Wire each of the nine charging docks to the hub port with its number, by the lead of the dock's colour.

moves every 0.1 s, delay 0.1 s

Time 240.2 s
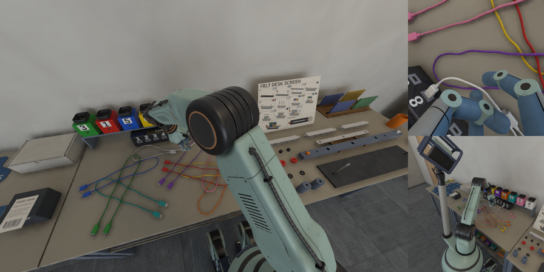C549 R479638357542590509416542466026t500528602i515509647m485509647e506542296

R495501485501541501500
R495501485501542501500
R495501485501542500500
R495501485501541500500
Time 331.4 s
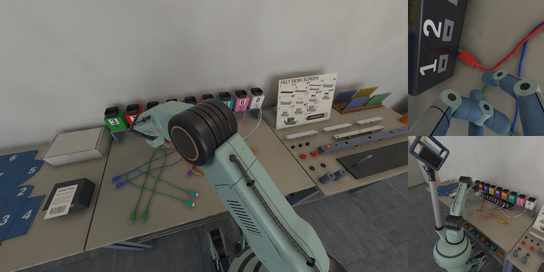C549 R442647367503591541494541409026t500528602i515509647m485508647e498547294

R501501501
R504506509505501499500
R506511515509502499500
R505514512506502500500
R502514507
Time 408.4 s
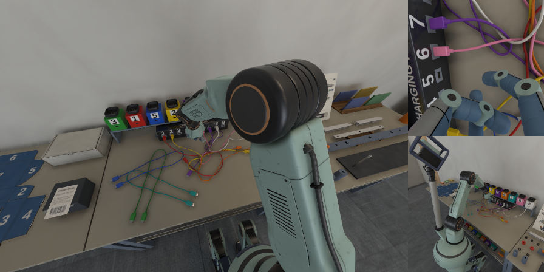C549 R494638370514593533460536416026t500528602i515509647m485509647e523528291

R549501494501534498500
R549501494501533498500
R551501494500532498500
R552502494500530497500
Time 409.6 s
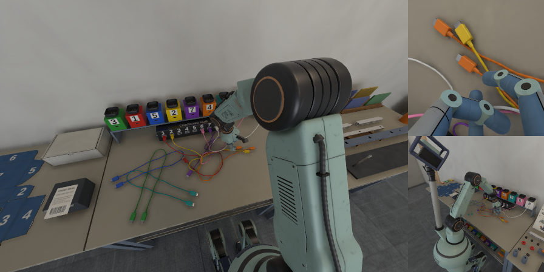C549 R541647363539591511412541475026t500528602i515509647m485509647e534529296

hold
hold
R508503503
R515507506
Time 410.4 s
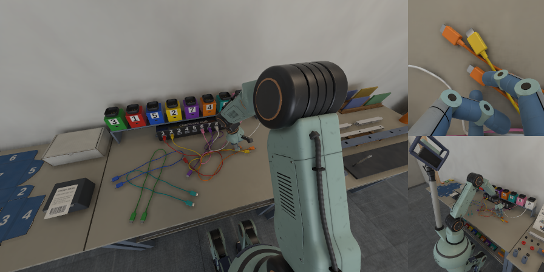C549 R549651366539591511412541475026t500528602i515509647m485509647e536532300

R502508500
R500505500
R499503503
R498501505
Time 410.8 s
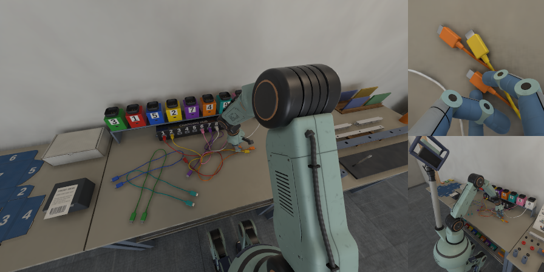C549 R550654367539591511412541475026t500528602i515509647m485509647e537533301

R498500506500496500500i499500500
R498500506500492500500
R497499503500494500500i498500500
R496498500i498501500
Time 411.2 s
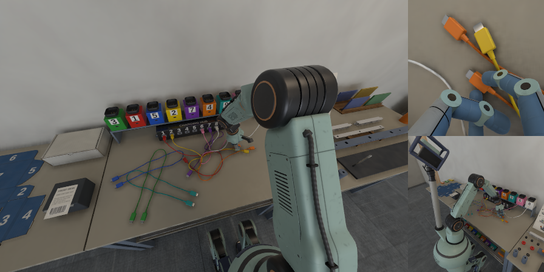C549 R549654369538591514414541469026t500528602i515508647m485509647e536534302

R492498496
R489498494i501500500
R492499496
hold
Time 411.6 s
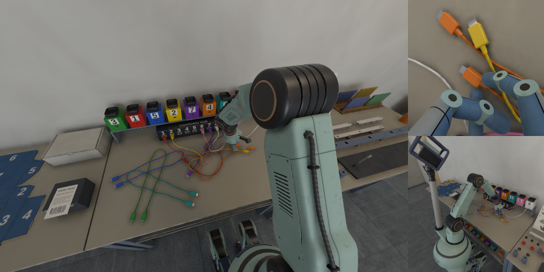C549 R545653368538591514415541468026t500528602i514509647m485509647e535533301

hold
hold
R499503502
R498506503
R498507502
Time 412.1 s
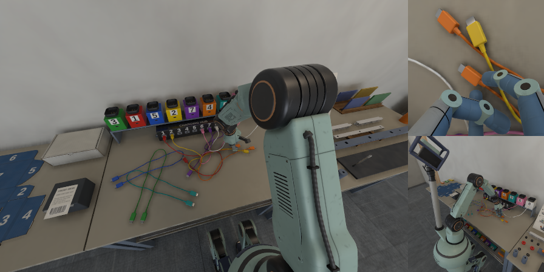C549 R545654368538591514414541468026t500528602i515509647m485509647e535534302

R499506501
R500503500
Rm500501501
Ri500503501m500503501
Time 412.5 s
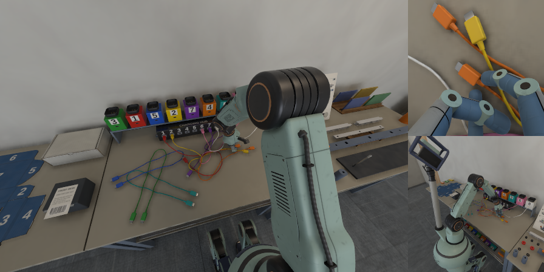C549 R544655369538591514414541468025t500528602i515507646m485507646e534535302

Ri500504502m499504502
Ri490498500m509497500
Ri480491491m519491491
R501503500i483492491
Ri487495492m513494492
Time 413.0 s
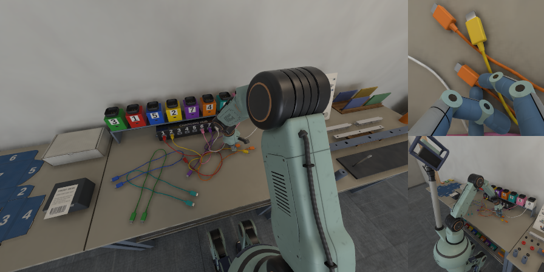C549 R544656369538591514414541468015t500528602i508505646m492505646e534535302

Ri490499495m511499495
Ri490500496
hold
hold
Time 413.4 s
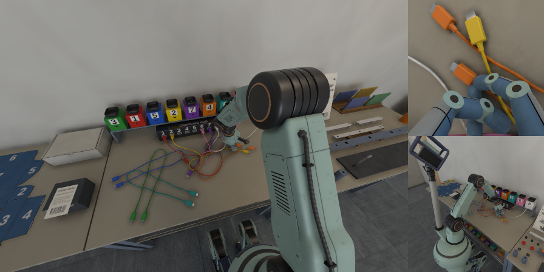C549 R544656369538591514414541468012t500528602i506502644m494502644e534535303

Ri491500496
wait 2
R496485503
R491470506500498501500
R483465503500490501500
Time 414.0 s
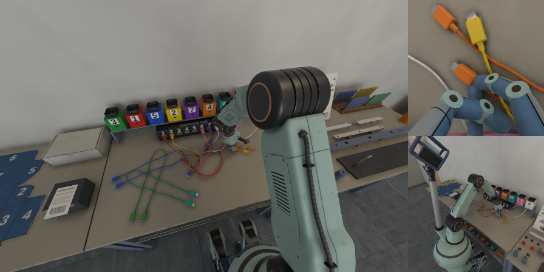C549 R544654369538591514415541468012t500528602i506502644m494502644e534534301

R476468499500480501500
R470474497499474501500
R468479496499471501500
R467485495498469501500
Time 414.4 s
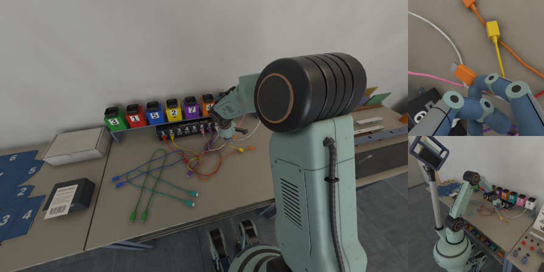C549 R534640370532592523425539447012t500528602i506502645m494502644e534526293

R467489495498467502500
R467494495498467502500
R466498496498467501500
R466503496498467501500
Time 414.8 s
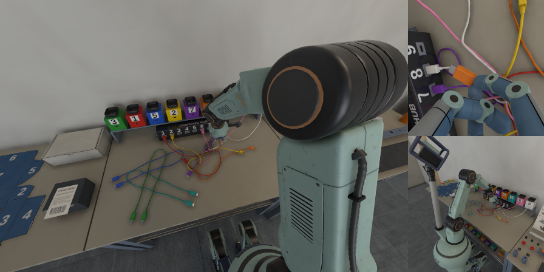C549 R519635368516593533458537417012t500528602i506502645m494502645e534521286

R465506496498467501500
R464508497498469500500
R462510499498472500500
R460512500498479500500
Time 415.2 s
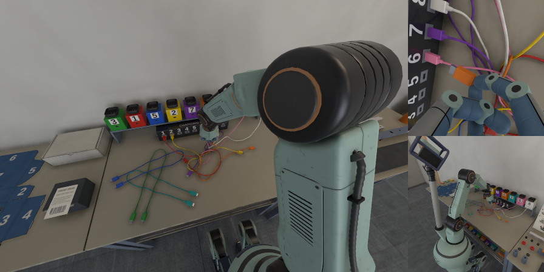C549 R503637367500594534502534406012t500528602i506502645m494502645e531522286

R458513503499485501500
R459515509
R463516515
R473513520
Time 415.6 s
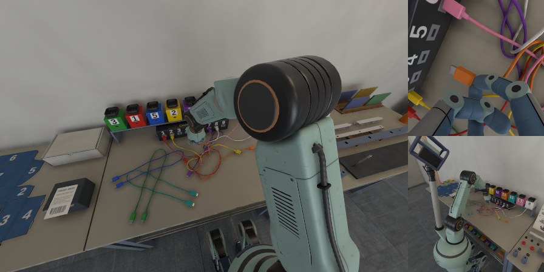C549 R485643368492595531524532408012t500528602i507502645m494503645e524528292

R483510522
R493505514
R499502505501499500500
hold
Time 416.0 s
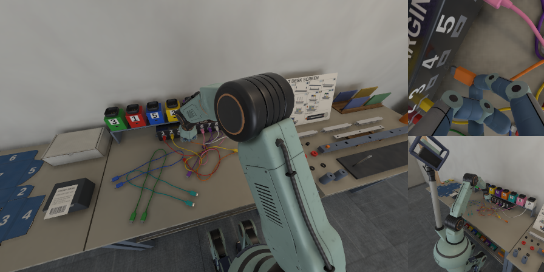C549 R477647376492595531523532408012t500528602i507502645m494503645e519536298

hold
R500499500
hold
hold
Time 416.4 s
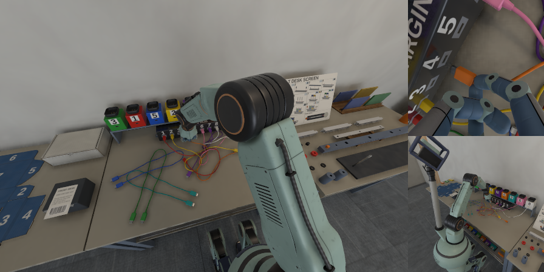C549 R477647376492595532524533409012t500528602i507502645m494503645e519536298

hold
hold
hold
hold
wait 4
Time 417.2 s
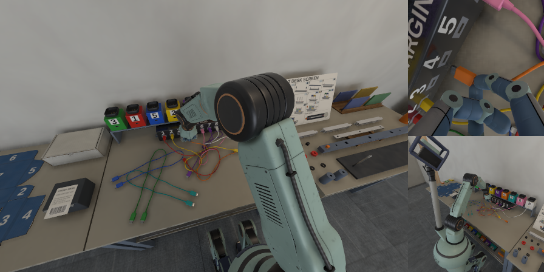C549 R477647376492595532524533409012t500528602i507502645m494503645e519536298

hold
hold
hold
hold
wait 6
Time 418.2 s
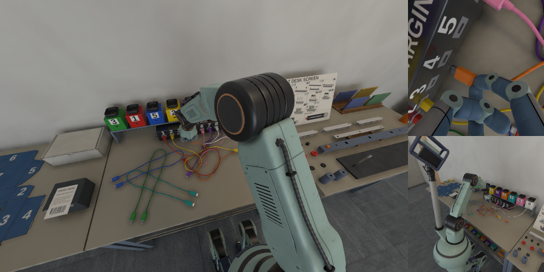C549 R477647376492595532524533409012t500528602i507502645m494503645e519536298

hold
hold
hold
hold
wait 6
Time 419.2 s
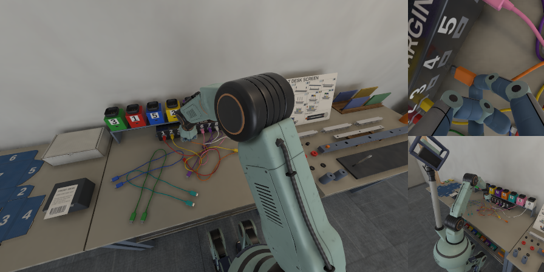C549 R477647376492595532524533409012t500528602i507502645m494503645e519536298

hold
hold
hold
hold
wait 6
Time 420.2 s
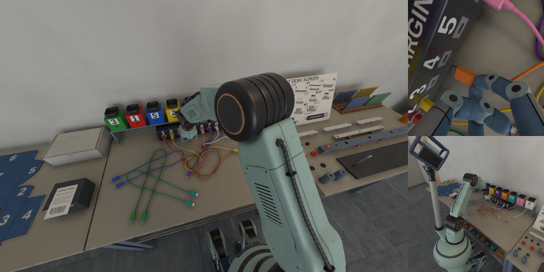C549 R477647376492595532524533409012t500528602i507502645m494503645e519536298

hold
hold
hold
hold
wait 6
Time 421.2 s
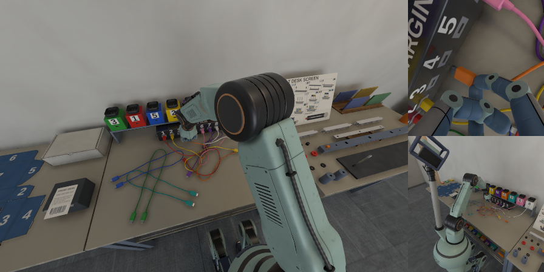C549 R477647376492595532524533409012t500528602i507502645m494503645e519536298

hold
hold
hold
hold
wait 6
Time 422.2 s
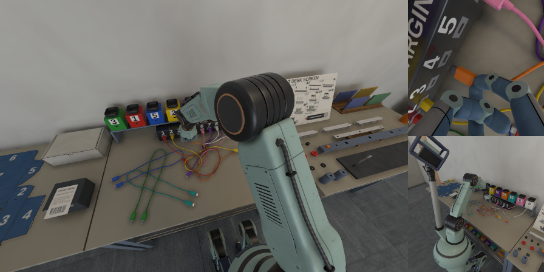C549 R477647376492595532524533409012t500528602i507502645m494503645e519536298

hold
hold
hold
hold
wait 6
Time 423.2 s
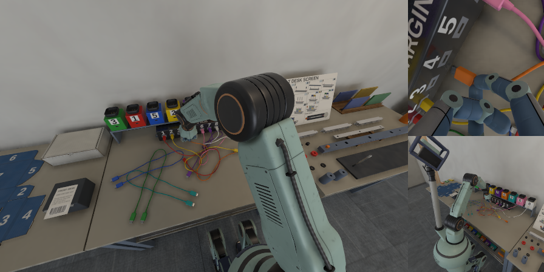C549 R477647376492595532524533409012t500528602i507502645m494503645e519536298

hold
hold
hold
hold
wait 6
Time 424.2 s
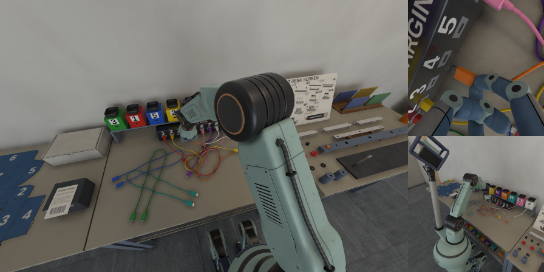C549 R477647376492595532524533409012t500528602i507502645m494503645e519536298

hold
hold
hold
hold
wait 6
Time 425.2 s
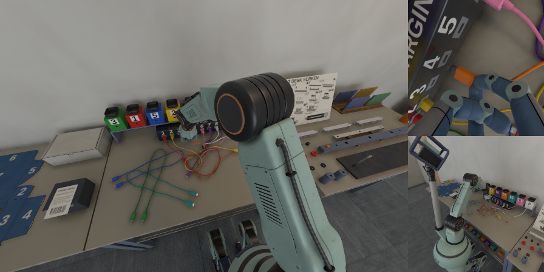C549 R477647376492595532524533409012t500528602i507502645m494503645e519536298

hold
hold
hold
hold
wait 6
